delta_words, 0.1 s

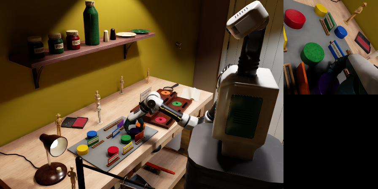R -26 773 1182, 0 100 0, -100 0 -7, 52, tips 15 12 124, 24 79 125, 7 80 125, -10 40 66, -22 39 60. Base. Camera 1684, 1 42 91, 100 -2 0

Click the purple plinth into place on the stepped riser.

R right 0 close 19t502533493i499486497m499485496r500500497l501500498 B500500500
